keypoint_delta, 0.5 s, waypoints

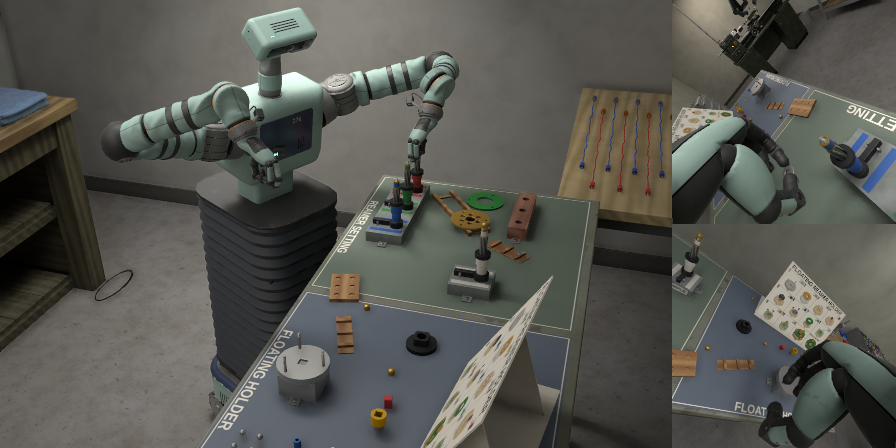R -176 744 1509, 0 100 0, 67 0 -74, 14, tips 14 21 91, 14 58 92, 5 36 62. L 183 840 1826, -1 100 0, 47 0 88, 4, tips 14 -26 91, 15 -48 92, 5 -37 60. Base. Camera 1952, -2 49 87, 100 3 0

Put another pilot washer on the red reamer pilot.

R497500499498501504504501497t500499500i500500500m500500500 L497499500499501494503501502t500498499i500502499m500501501 B484488562
